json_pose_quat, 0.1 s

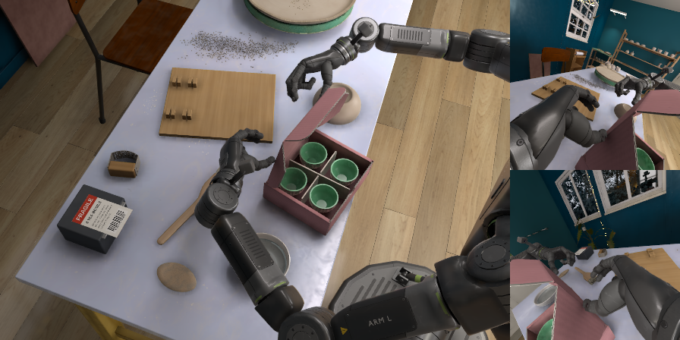R 535 -96 179, -31 82 -48, 90 42 14, 45, tips 15 16 125, 24 76 125, 6 76 126, -10 40 66, -21 39 60. L 536 95 179, -31 -82 -48, -89 43 -15, 46, tips 15 -16 124, 23 -76 125, 6 -77 126, -10 -40 66, -21 -39 60. Base. Camera 193 682 1114, 29 -47 -83, -82 -57 4
{"right": {"position": [0.535, -0.096, 0.179], "rotation": [0.395, -0.430, -0.745, -0.323], "gripper": 0.045, "thumb": [0.015, 0.016, 0.125], "index": [0.024, 0.076, 0.125], "middle": [0.006, 0.076, 0.126], "ring": [-0.010, 0.040, 0.066], "little": [-0.021, 0.039, 0.060]}, "left": {"position": [0.536, 0.095, 0.179], "rotation": [0.394, 0.427, -0.747, 0.323], "gripper": 0.046, "thumb": [0.015, -0.016, 0.124], "index": [0.023, -0.076, 0.125], "middle": [0.006, -0.077, 0.126], "ring": [-0.010, -0.040, 0.066], "little": [-0.021, -0.039, 0.060]}, "base": [0.000, 0.000, 0.000]}

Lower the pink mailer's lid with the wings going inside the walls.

{"right": {"position": [0.516, -0.093, 0.170], "rotation": [0.339, -0.405, -0.772, -0.354], "gripper": 0.044, "thumb": [0.015, 0.017, 0.125], "index": [0.024, 0.075, 0.125], "middle": [0.006, 0.075, 0.126], "ring": [-0.010, 0.041, 0.066], "little": [-0.021, 0.039, 0.059]}, "left": {"position": [0.516, 0.092, 0.170], "rotation": [0.338, 0.402, -0.774, 0.354], "gripper": 0.044, "thumb": [0.015, -0.018, 0.124], "middle": [0.006, -0.076, 0.126], "little": [-0.021, -0.039, 0.059]}}
